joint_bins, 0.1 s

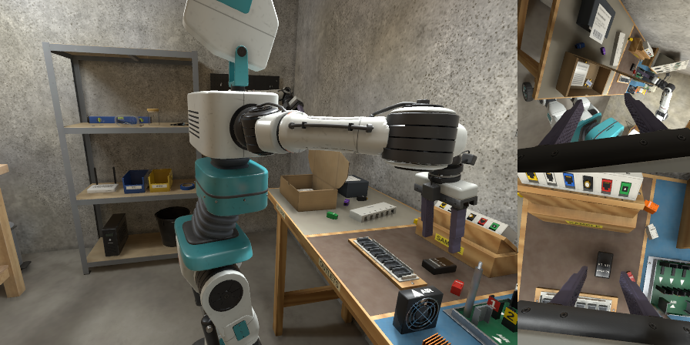R joints 103 73 -108 103 -94 76 -140, 471 -416 91, 17 -3 -98, -19 -98 0, 68. L joints 116 56 -116 56 -25 103 -156, 486 322 299, -14 -76 -63, 37 -63 68, 85. Torso joints 394. Base. Camera -199 -785 422, 39 88 -26, 92 -40 2

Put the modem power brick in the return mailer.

121 125 126 124 125 120 128 135 128 128 128 128 128 128 128 170 128 128 128 128
